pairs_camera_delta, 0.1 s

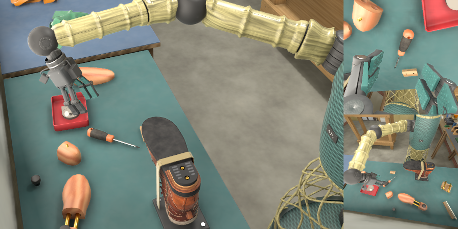R -278 -40 1408, 43 76 49, 32 -63 70, 70. Camera 1078, 0 -74 -68

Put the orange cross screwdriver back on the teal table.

done
